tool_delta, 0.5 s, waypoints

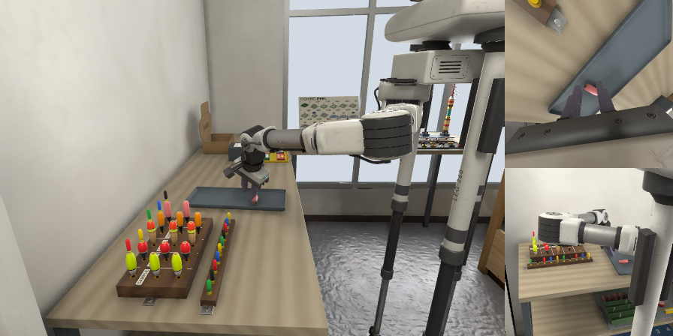R -20 387 892, -10 90 42, -75 -34 57, 28. Base. Camera 457, -1 32 95, 100 2 0

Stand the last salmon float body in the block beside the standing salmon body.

R468505517507477451500 B500500500
